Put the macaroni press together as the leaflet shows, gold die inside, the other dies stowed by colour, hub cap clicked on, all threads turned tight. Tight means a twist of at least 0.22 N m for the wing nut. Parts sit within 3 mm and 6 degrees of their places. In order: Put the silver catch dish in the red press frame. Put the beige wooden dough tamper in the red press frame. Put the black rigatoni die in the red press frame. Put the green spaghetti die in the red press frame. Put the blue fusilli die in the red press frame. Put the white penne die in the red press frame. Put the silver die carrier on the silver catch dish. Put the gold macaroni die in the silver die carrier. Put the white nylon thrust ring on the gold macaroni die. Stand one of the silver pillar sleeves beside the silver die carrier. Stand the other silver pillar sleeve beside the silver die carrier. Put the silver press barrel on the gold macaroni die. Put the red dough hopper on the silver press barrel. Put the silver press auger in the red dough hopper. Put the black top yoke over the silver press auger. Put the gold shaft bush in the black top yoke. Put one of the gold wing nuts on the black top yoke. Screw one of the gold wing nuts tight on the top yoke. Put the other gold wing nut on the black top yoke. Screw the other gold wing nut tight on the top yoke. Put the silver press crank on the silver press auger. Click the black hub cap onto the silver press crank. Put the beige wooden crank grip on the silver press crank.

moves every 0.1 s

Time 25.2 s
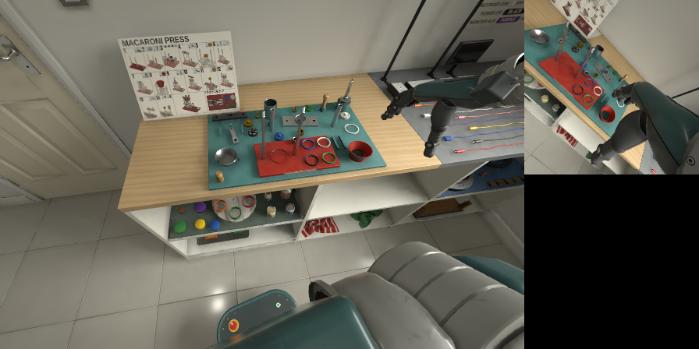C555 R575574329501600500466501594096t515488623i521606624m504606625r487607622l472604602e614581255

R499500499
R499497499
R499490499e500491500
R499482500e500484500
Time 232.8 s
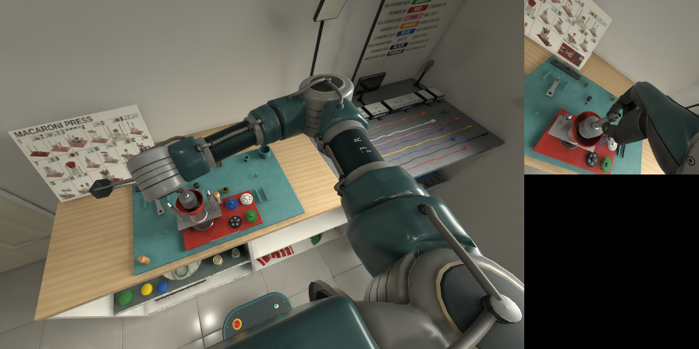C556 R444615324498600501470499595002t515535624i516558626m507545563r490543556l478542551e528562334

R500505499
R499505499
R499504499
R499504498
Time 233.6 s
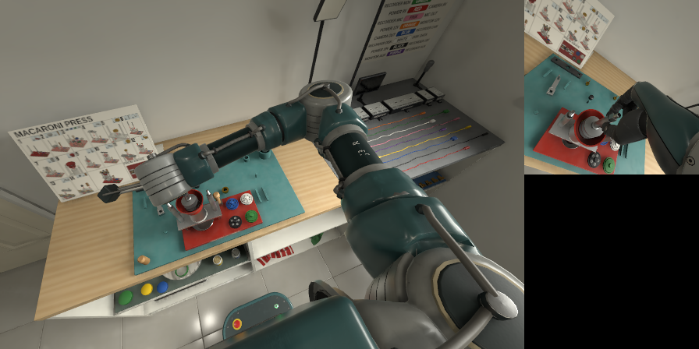C556 R444619324498600500470499595002t515535624i516558626m507545563r490543556l478542551e529565334

R499505499
R500505498
R500505498
R500505499
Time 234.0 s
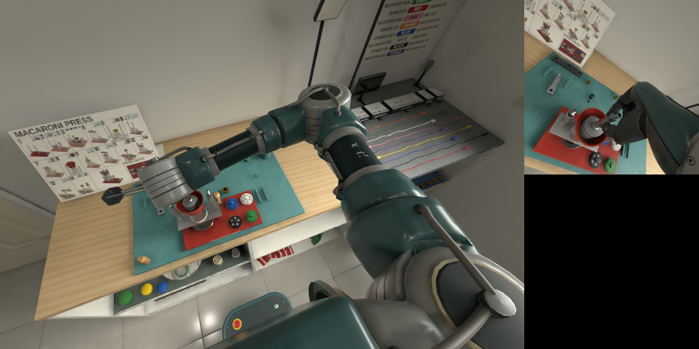C556 R445622324498600501470499595002t515535624i516558626m507545563r490543556l478542551e529567333

R499505499
R499505499
R500505498
R500505498
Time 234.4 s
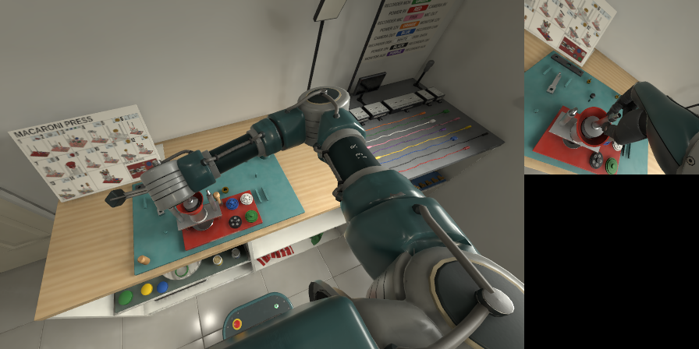C556 R445624324498600500470499595002t515535624i516558626m507545563r490543556l478542551e529568333

R500505499
R499505499e499499500
R500504499
R500504499
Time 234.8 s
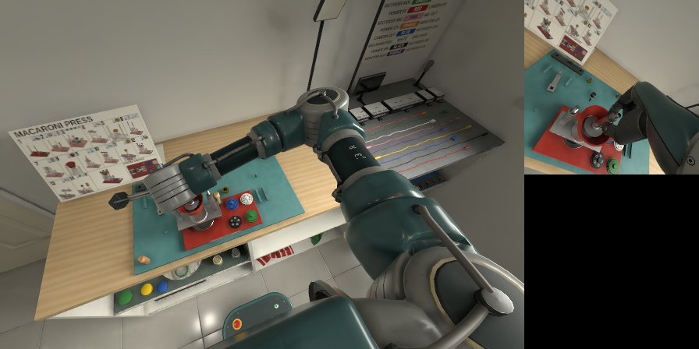C556 R445627324498600501470499595002t515535624i516558626m507545563r490543556l478542551e529568333

R500505499
R500505499
R499505498
R499505498
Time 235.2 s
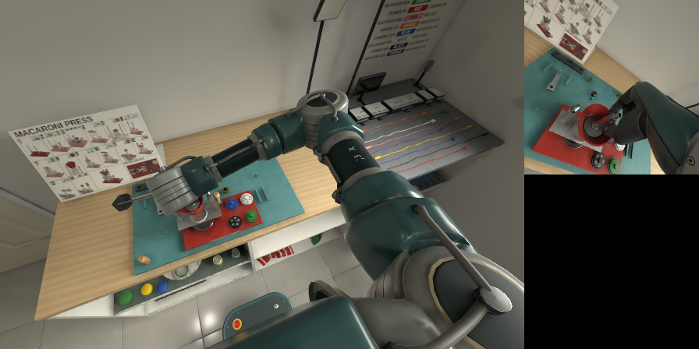C556 R445629324498600501470499596002t515535624i516558626m507545563r490543556l478542551e529570333

R499504498
R500502499
R500501499
hold
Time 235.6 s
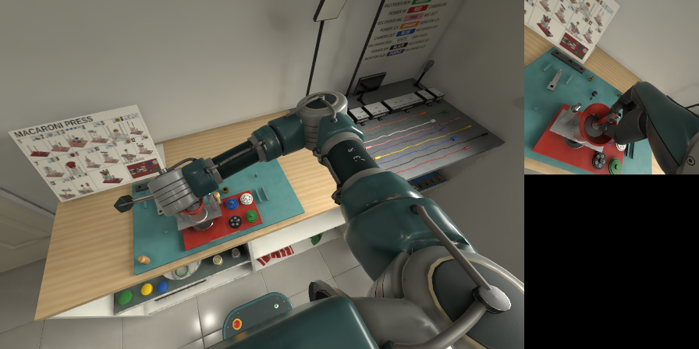C556 R445630325498600501470499595002t515535624i516558626m507545563r490543556l478542551e529571333

hold
Rt501507498i501492498
Rt500499500i500499500
Ri500501500
Rt500499500i500502500
Rt500499500i500502500
Rt500497500i499503500
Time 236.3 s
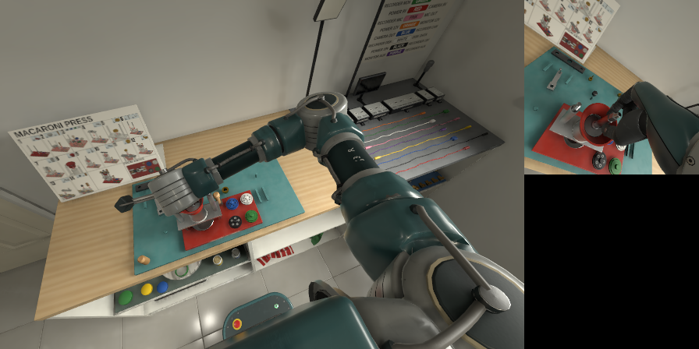C556 R445630325498600501470499595005t515533624i516560626m507545563r490543556l478542551e529571333

Rt500494500i499506500m500499504r500499504l500498503
Rt500496500l500499503
Ri500503499m500499508r500498507l501498506
Rm500500505l501499503
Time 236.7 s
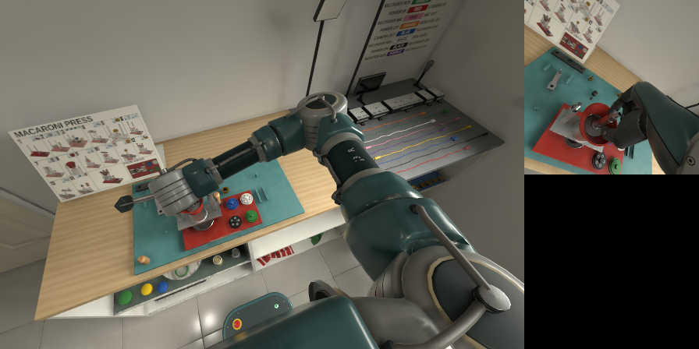C556 R445630325498600501470499595012t515528624i515566626m507544568r490541560l478540554e529571333

Rm499501504r500501503
Rm499500502r500500502l500500502
Rm500500503r500500502
R499498498m500500502
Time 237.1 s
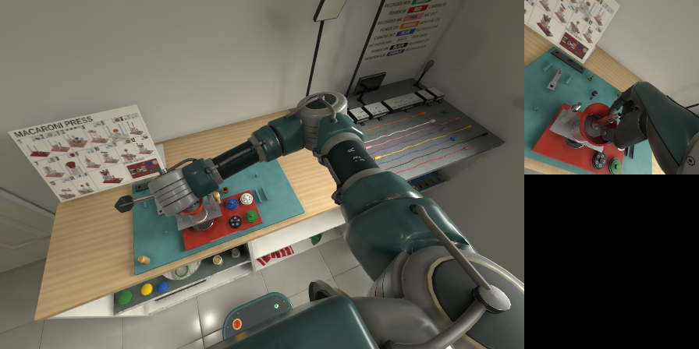C556 R445630325498600501470499595012t515528624i515566625m506544573r490541565l478540558e529571333

R499494498m500500502r500499501l500500502
R499487499r500499501
R500483499l501500501
R500482499
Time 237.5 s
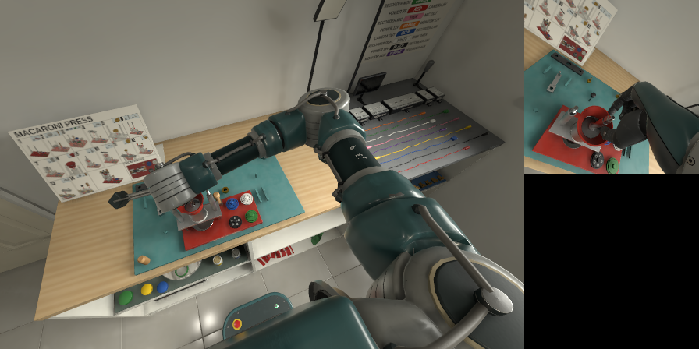C556 R445625324498600501470499595012t515528624i515566625m506543574r490540566l479540559e530569333

R500485499
hold
R499498498
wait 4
R499501499
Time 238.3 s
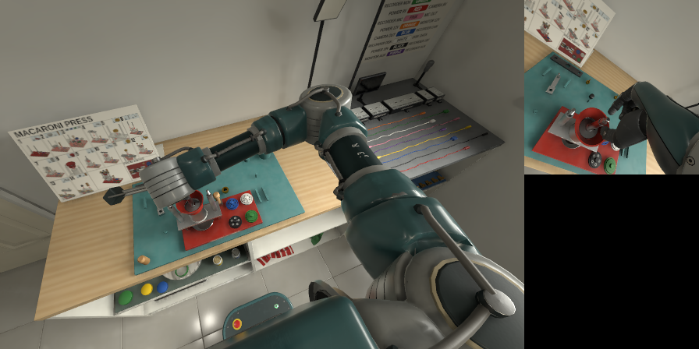C556 R445622324498600501470499595012t515528624i515566625m506543574r490540566l479540559e530567333

hold
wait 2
Rt500499500i500502501m500500501
Rt500491502i500510503m499501510
Rt500477502i503523502m498514535
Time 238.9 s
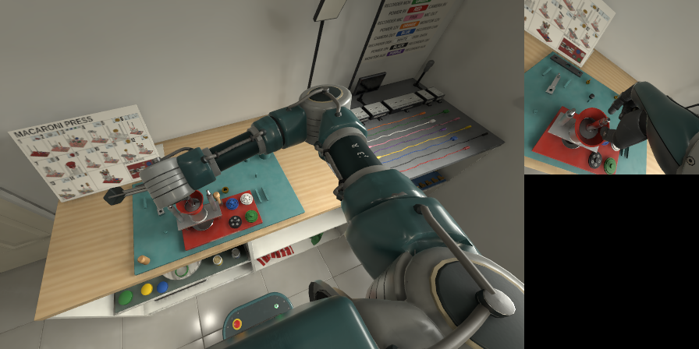C556 R445622325498600501470499595016t515526625i515570627m506543577r490540566l479540559e530567333

Rt500467500i506531499m498537547
Rt500470497i505525497m499557537
Ri506516496m502543515
Rm502526501
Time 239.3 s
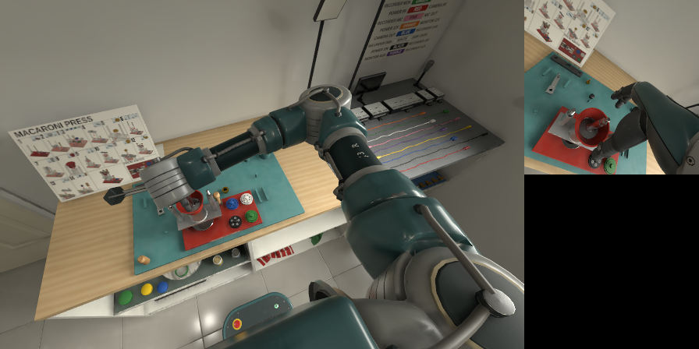C556 R445622325498600500470499595093t515491624i521603625m505595626r490540566l479540559e530567333

Ri502503499m502511499
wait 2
Rm500501500
hold
B500501500
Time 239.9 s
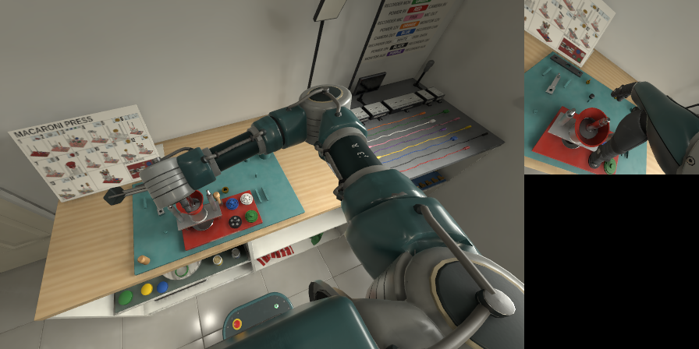C556 R445622325498600501470499595096t515488623i524606624m507606625r490540566l479540559e530567333

B501507500
B502519500
B504533499
B505545499
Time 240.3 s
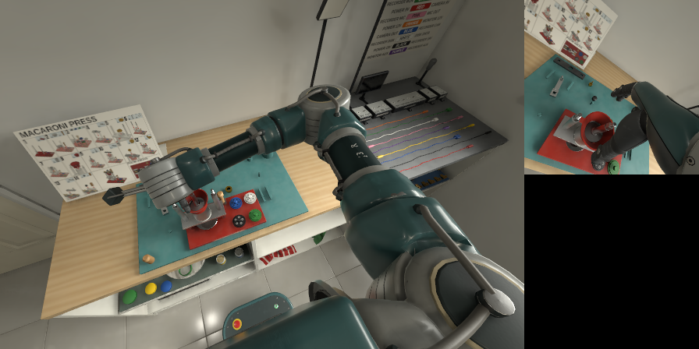C556 R443622324497600500470499595096t515488623i524606624m506606625r490540566l479540559e527567333

B506553499
B506557499
B506556499
B506551499
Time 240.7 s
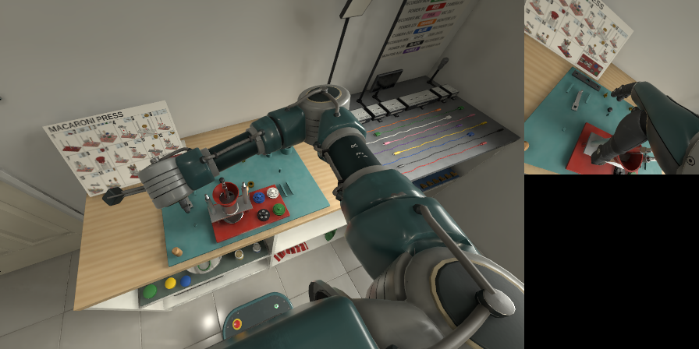C556 R445622325498600501470499595096t515488623i524606624m506606625r490540566l479540559e530567333

B505542499
B504531499
B502518499
hold
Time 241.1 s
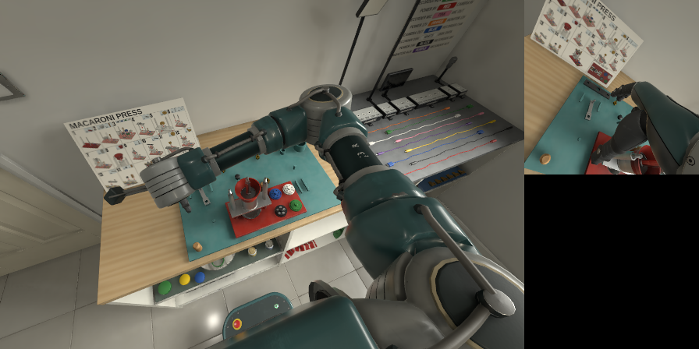C556 R445622325498600501470499595096t515488623i524606624m506606625r490540566l479540559e531567334

hold
hold
hold
hold
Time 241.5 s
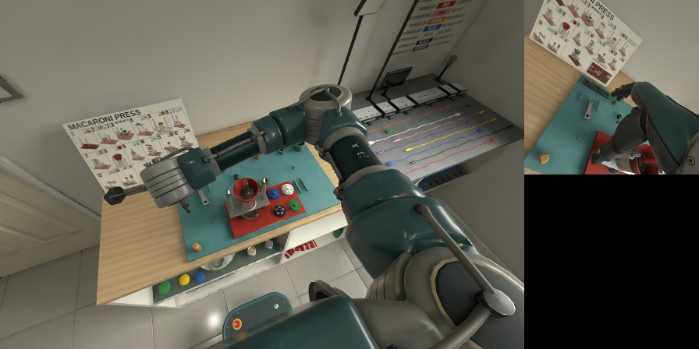C556 R445622325497600501470499595096t515488623i524606624m506606625r490540566l479540559e529567333

hold
hold
hold
hold
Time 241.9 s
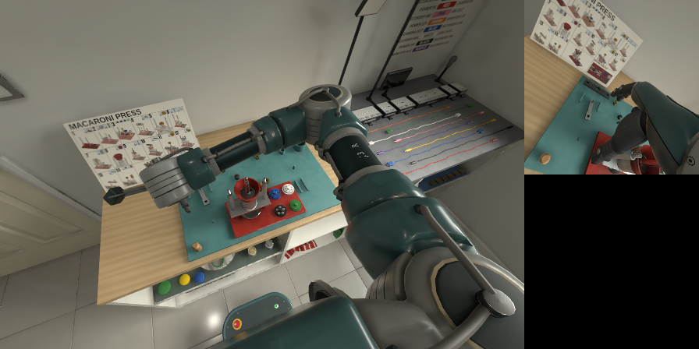C556 R445622325498600501470499595096t515488623i524606624m506606625r490540566l479540559e530567333

hold
hold
hold
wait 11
R497503505t500507501i500493501m500497500
